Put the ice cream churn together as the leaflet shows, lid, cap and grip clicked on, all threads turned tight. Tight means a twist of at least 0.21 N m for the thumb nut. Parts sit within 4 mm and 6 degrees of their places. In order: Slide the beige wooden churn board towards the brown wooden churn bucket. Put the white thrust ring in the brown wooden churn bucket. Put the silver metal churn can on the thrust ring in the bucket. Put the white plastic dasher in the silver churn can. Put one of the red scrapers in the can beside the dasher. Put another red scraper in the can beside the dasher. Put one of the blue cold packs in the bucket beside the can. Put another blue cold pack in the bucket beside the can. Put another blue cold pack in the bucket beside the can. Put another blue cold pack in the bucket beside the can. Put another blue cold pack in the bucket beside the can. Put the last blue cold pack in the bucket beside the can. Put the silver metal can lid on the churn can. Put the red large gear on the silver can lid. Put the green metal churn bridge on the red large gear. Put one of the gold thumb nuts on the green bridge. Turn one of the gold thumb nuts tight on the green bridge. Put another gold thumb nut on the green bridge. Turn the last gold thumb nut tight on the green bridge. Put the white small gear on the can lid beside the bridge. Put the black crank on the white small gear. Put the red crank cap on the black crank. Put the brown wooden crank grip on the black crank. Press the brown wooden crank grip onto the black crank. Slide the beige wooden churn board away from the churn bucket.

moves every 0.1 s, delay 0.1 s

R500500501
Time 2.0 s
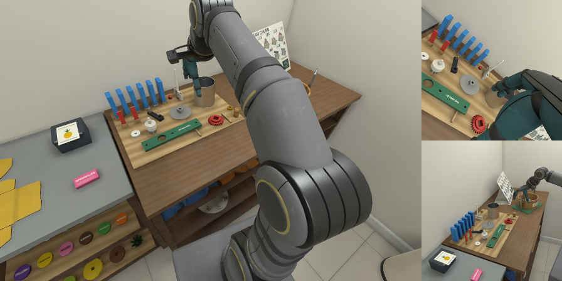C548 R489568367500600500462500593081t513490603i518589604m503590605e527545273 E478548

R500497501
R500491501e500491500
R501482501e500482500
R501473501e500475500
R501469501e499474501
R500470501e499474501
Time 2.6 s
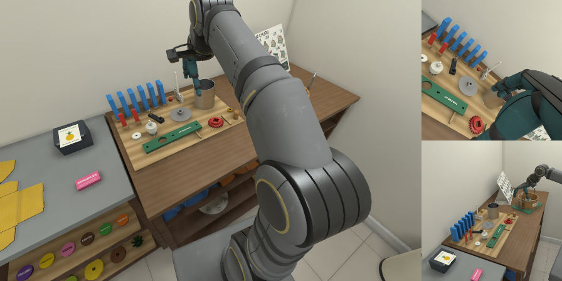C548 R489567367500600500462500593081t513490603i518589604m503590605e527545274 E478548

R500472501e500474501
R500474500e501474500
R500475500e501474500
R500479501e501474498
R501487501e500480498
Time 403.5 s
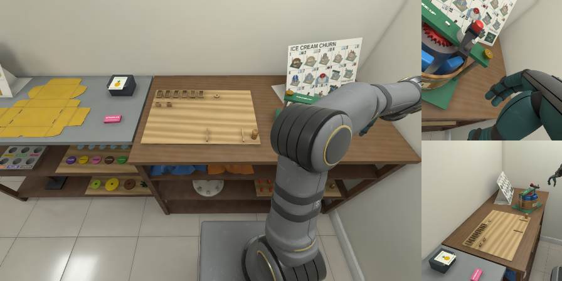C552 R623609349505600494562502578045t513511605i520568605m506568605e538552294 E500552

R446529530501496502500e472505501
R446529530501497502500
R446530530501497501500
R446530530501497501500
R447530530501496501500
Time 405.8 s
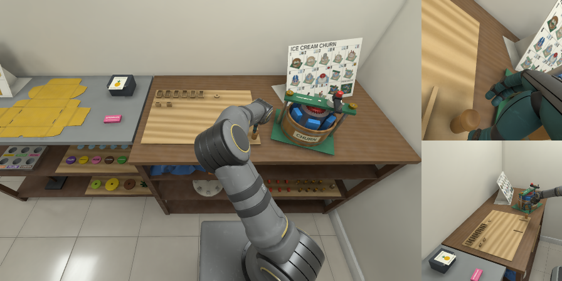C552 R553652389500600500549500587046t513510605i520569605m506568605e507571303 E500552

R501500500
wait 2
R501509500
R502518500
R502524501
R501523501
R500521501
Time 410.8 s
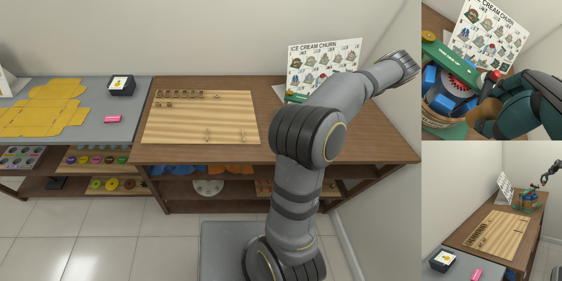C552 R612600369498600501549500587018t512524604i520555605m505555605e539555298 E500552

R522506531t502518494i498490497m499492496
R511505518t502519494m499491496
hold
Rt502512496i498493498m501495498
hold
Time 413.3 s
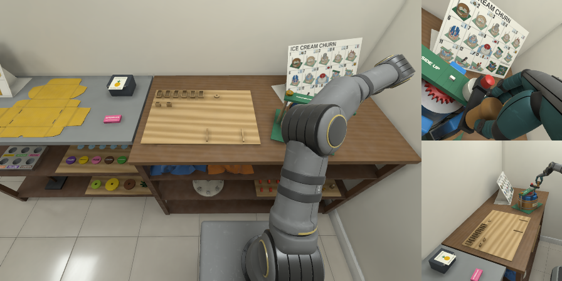C552 R621609380498600505549497587018t513524604i520555605m506554604e549563307 E500552

R501504500
hold
R500501500
hold
hold
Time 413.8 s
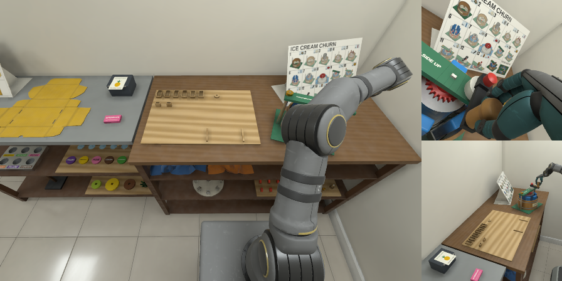C552 R621610380498600505549497587018t512524604i520555605m506554604e549563308 E500552

Rt502515495i498492497m500494498
Rt502513496i499493498m500495498
R499501501500502500500
R499500501500503500500
R498500501500503500500t502514496i498493498
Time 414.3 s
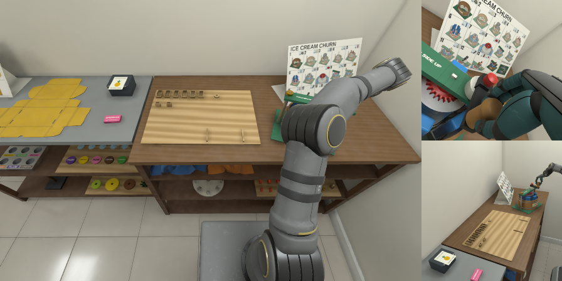C552 R621611380498600505549497587018t512524604i520555605m506554604e548563308 E500552

Rt502516495i498492497m500494498
Rt502513496i498493498m500495499
hold
hold
Rt501507498i499496499m500497499
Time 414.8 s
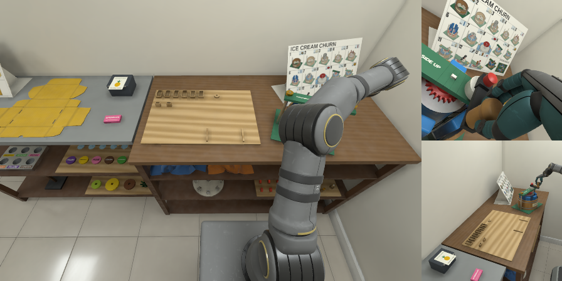C552 R621611380498600505552497586018t512524604i520555605m506554605e547563308 E500552

Rt499500500i500499500m500500499
Rt500499500i500501500m500501500
Rt500499500i500502500m500502500
Rt500499500i500503500m500502500
Rt500498500i500503500m500503500
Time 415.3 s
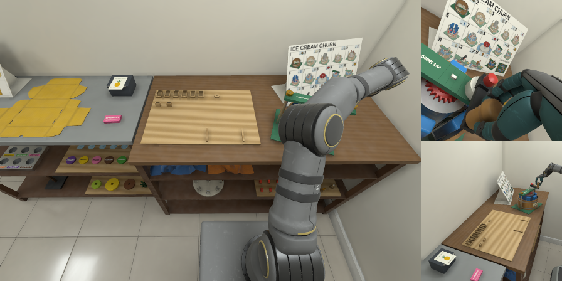C552 R620611380498600505552497586022t512521604i520556605m506556605e547563308 E500552

Rt500493500i500506500m500507500
Rt501494500
Ri500504500
hold
R501498500
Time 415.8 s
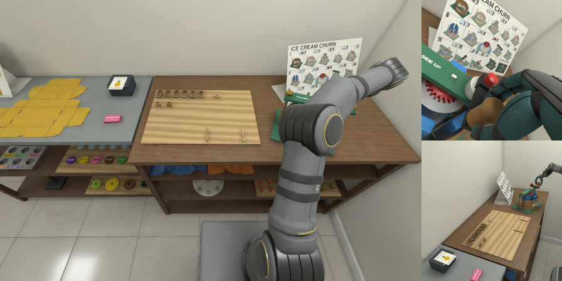C552 R620611380498600505552497586035t513515604i520563605m506563605e547563308 E500552

R500494500
R500488500
R500481500
R500478499502499499500
R499479497506497497500
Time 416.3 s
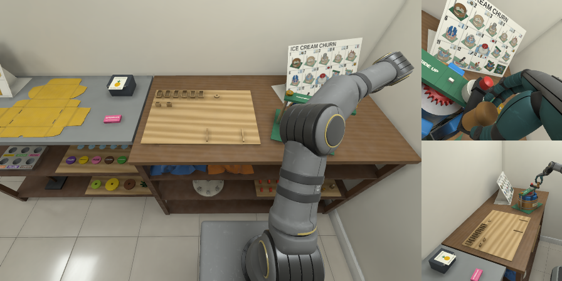C552 R620606380498600505552497586036t513515604i520563605m506563605e548563307 E500552

R498484493511494494500e491483482
R496491491515491492500
R496497489517490490500
R495501489517490489500
R496502490516491490500
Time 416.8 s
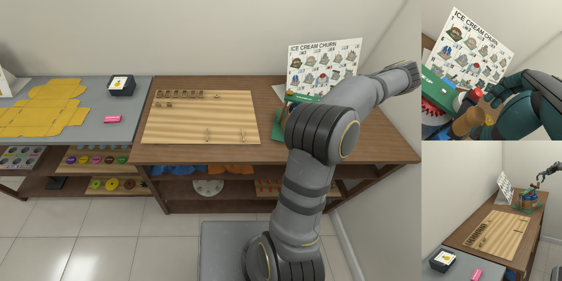C552 R620601378506598521542478588036t513515604i520563605m506563605e545555299 E500552

R497502492513492492500
R498501494509495494500
hold
hold
hold
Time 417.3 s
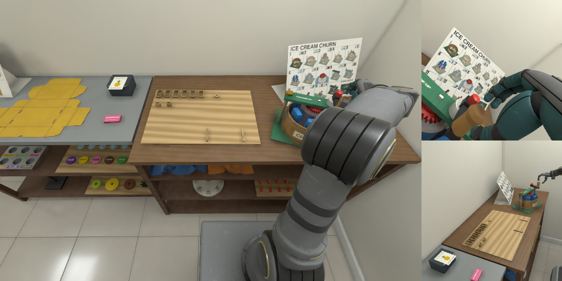C552 R618601375514591540530458586036t513515604i520563605m506563605e547550288 E500552

hold
hold
hold
R500500501
R500500501500499500500
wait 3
Rt500505500i500496500m500496500
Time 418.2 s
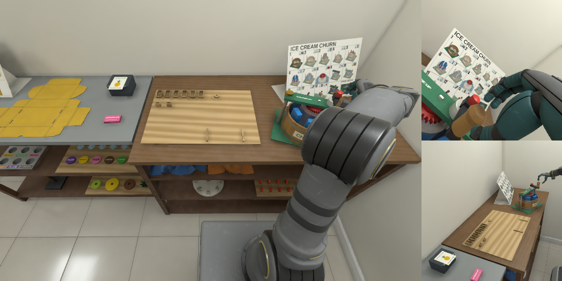C552 R618601375513591540529458586036t513515604i520563605m506563605e547550288 E500552

hold
Rt500505500i500496500m500496500
Rt500504500i500496500m500496500
Rt500504500i500496500m500496500
Rt500504500i500496500m500496500
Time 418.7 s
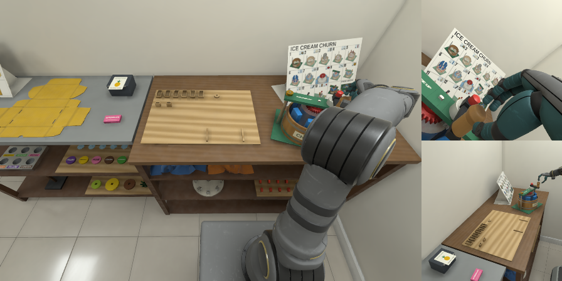C552 R618601375513591540529458586026t513520604i520559605m506559605e547550288 E500552

Rt500504500i500496500m500496500
Rt500504500i500496500m500496500
Rt500504500i500496500m500496500
Rt500504500i500496500m500496500
Rt500504500i500496500m500496500
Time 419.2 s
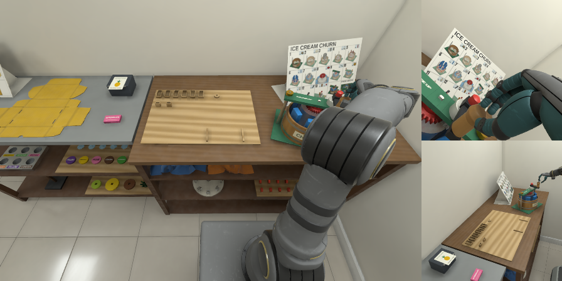C552 R618601375513591540529458586013t513527604i520552605m506552605e547550288 E500552

Rt500504500i500496500m500496500
Rt500504500i500496500m500496500
Rt499504500i500495500m500496500
Rt499504500i500495500m500496500
Rt500504500i500495500m500496500
